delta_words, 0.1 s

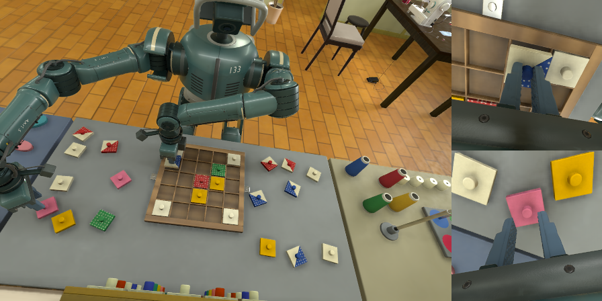R -432 646 223, 0 100 0, 57 0 -82, 28. L -85 648 402, 0 100 -1, 7 1 100, 13. Base. Camera 704, 13 81 57, 99 -16 0

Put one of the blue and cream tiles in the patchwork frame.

R down 19 near 1 tipaway 1 L down 13 tipaway 0 close 13 B500500500
